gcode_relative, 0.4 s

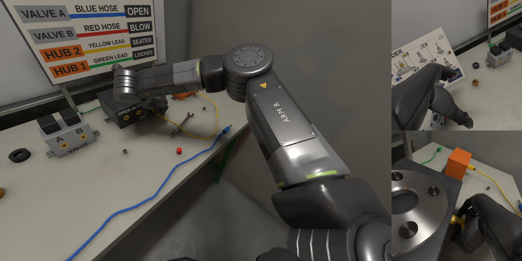R 652 -203 30, 31 6 -95, 18 -98 0, 2, tips 15 35 104, 18 59 108, 7 45 62, -10 43 56, -22 42 51. L 413 302 240, 5 -31 -95, -99 -17 0, 96, tips 15 12 123, 21 -106 124, 4 -106 125, -13 -107 122, -28 -104 102. Base. Head -33 36. Camera 157 -47 434, 56 -44 -70, -54 -84 10

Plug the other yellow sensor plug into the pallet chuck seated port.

T1 G91 G1 X6.2 Y2.6 Z1.4 A0.0 B0.0 C-2.5 S0.0
T2 G91 G1 X-0.9 Y0.1 Z0.3
M100 (base) -0.2 0.0 -0.1
